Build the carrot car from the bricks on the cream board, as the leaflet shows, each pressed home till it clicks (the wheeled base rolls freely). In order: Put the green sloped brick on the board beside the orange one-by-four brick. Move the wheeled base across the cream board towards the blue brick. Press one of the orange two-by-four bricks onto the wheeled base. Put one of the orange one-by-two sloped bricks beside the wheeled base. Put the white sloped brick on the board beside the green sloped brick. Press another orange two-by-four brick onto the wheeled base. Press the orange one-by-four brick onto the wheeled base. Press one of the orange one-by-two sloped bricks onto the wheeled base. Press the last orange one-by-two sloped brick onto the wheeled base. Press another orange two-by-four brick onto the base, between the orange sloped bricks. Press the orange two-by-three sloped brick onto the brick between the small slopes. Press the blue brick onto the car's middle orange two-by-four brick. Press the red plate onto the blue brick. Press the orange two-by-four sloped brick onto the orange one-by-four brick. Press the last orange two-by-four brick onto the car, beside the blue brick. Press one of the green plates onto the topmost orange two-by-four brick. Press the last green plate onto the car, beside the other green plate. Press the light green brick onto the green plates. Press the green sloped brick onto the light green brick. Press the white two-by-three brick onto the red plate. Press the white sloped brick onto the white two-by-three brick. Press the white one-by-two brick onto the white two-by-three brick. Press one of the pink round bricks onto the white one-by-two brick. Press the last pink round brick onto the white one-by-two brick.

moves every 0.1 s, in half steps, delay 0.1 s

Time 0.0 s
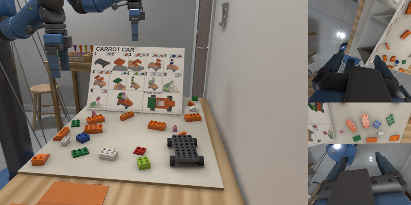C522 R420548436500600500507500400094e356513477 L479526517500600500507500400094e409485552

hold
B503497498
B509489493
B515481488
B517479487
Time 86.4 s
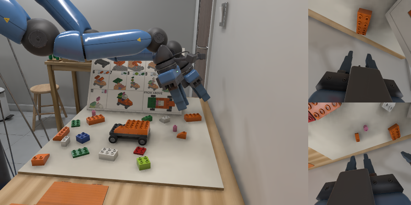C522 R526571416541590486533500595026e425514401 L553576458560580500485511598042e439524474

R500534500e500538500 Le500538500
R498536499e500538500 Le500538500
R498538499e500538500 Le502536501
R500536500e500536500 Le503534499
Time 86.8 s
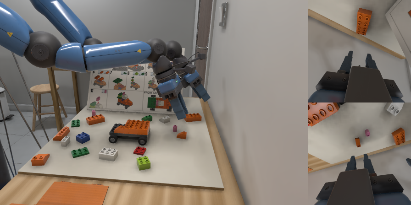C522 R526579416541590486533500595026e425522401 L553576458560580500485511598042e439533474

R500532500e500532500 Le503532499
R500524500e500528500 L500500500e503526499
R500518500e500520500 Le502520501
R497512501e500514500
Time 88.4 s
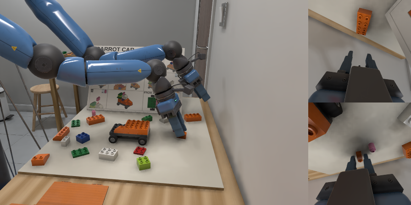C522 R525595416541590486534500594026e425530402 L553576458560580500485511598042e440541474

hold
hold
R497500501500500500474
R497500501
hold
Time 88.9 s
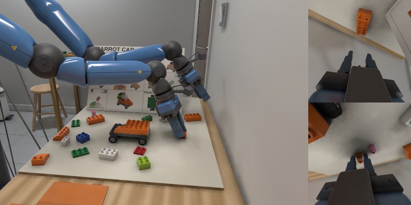C522 R525595416541590486534500594026e425530402 L553576458560580500485511598042e440541474

hold
hold
hold
hold
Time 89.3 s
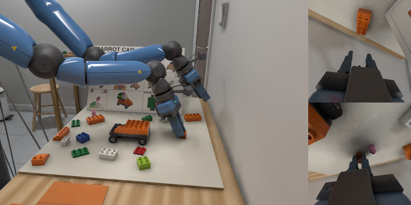C522 R525595416541590486534500594014e425530402 L553576458560580500485511598042e440541474

hold
R496472500 L492502494
R487446501 L483506490502500501500
R461438504500496500500 L475508487505498502500
R438440507499492502500 L475508487507498503500
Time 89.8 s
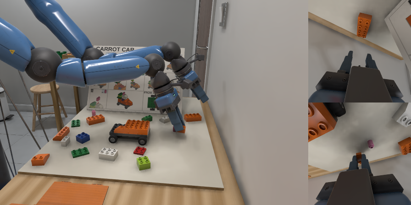C522 R523588416541590486533499594014e423533401 L551578456560580501485510598042e439542474

R412450510499490502500 L474512486509498504500
R391462512500486500500 L474518486511496505500
R379478515500484500500 L476522489509496504500
R377488514499486502500 L484522491507498503500
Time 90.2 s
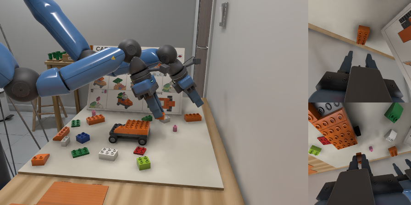C522 R503578419543590490524499597014e408547399 L545581453557582508482503598042e436544471

R384500513499486502500 L491520496
R398508513499488502500 L495516498501500503500
R423514509499490502500 L496512498
R447518506500494500500
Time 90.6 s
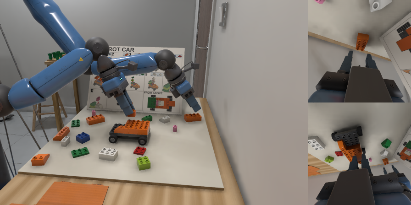C522 R479578422543590494514500599014e389557395 L543585452555583510482500598042e435544470

R470516504500496500500
hold
hold
R500504500 L499512502501498498500
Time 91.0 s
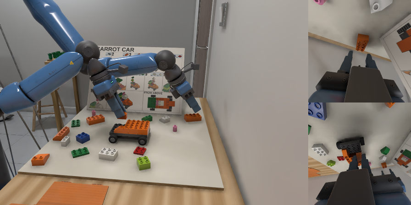C522 R473580422543590495512500599014e382560393 L543585452555583510482500598042e435544470

R497508501 L499526502
R497514501500502500500 L497532501
R498516499 L500530500
R500516500 L500524500
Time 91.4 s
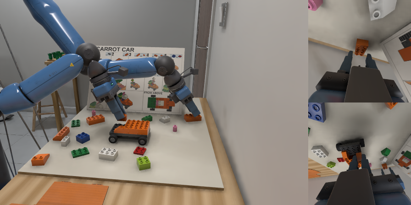C522 R473583422543590494513500599014e382560393 L543591453556582511481500598042e434545470

R502514501 L500516500
R504514502 L500510500
R502514501
R500510496
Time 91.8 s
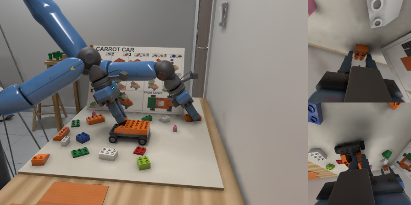C522 R474586423543590495513500599014e381560393 L543594453556582511481500598042e434545470

R499504493
R498506495
R499508497
R500510500
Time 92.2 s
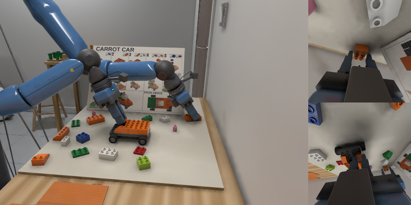C522 R474587422544590495512499599014e380561392 L543594453556582511481500598042e434545470

R500510500
R500508500
hold
L500500500
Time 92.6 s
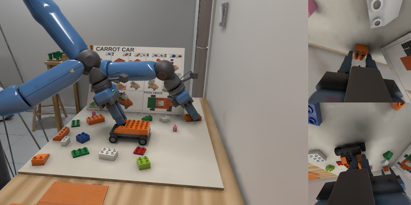C522 R474587422544590495513500599014e380561392 L543594452556582511481500598042e434545470

hold
hold
hold
R498504499
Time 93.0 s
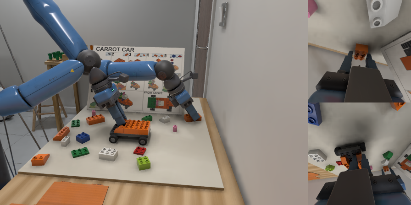C522 R474587422544590494513500599014e380561392 L543594453556582511481500598042e434545470

R498502499501500503510 L500500500500500500460
R500500500501500503507 L500500500500500500460
R500500500500500500500 L500500500500500500460
hold
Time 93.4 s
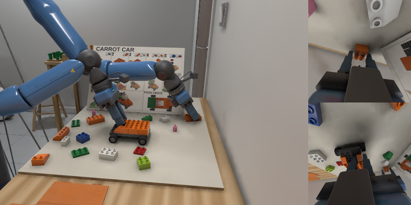C522 R474588422543590495513500599024e381561392 L543594453556582511481500598042e434545470

hold
L500498500500500500490
L500500500500500500490
L500500500500500500490
hold
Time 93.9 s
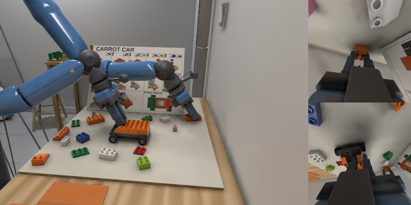C522 R474587422543590495513500599021e380561392 L543594453556582511481500598031e434545470

hold
R500500500
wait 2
R500498500 L500498500
R500490500e500492500 L500490500e500492500
R500474500e500476500 L500474500e500476500
R500460500e502462501 L497458501e500462500
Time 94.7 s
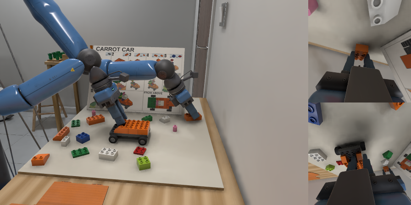C522 R474586422543590495513500599021e381560392 L543593453556582511481500598031e434544470

R498450499e502456501 L497448501e500458500
R497450501e502458501 L498450499e500458500
R500456500e502460501 L500456500e502458501
R500460500e500460500 L500460500e502458501
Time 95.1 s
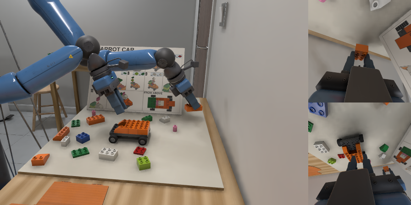C522 R474575422543590495513500599021e381551393 L543582453556582511481500598031e434536470

R500460500e500458500 L500462500e500458500
R498466499e496458498 L500468500e500458500
R498482499e496472498 L500482500e500470500
hold
